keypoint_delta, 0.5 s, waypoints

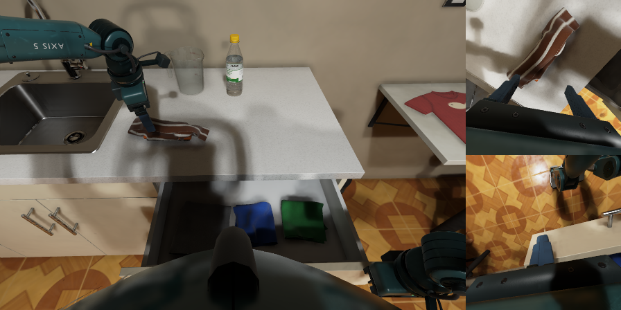R 302 530 97, 0 100 0, -100 0 1, 0. L -232 371 485, 0 98 20, 33 19 -92, 91. Base. Head 0 48. Camera 1403, 0 74 67, 100 0 0

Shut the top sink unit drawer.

R498508517504500505495500505 L500500500 E500500
